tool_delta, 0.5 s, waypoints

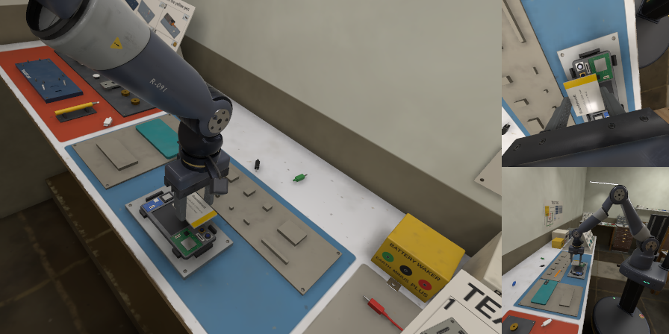R -46 467 403, -4 100 0, -71 -3 -70, 57. Base. Camera 522, 9 65 75, 99 -14 0

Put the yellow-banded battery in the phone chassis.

R467531519499499500495 B500500500
